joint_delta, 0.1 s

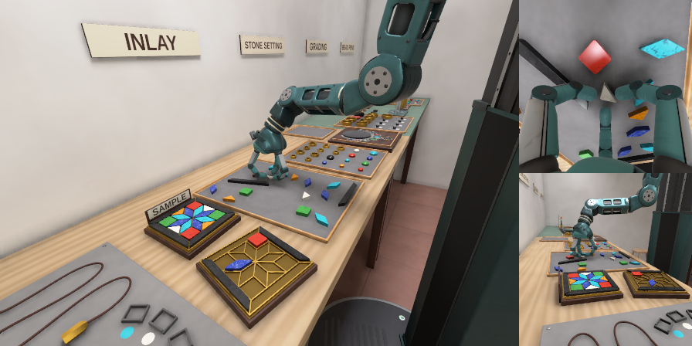R joints 36 3 81 37 -65 113, 397 -153 14, 0 0 -100, -93 -36 0, 31, tips 0 -23 136, 21 12 136, -20 12 137. Torso joints 811. Base. Camera 226 534 352, 27 -87 -41, -96 -27 -5

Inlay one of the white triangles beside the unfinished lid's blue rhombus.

R501503483505510486493t500503500i496497500m505497500 B500500500
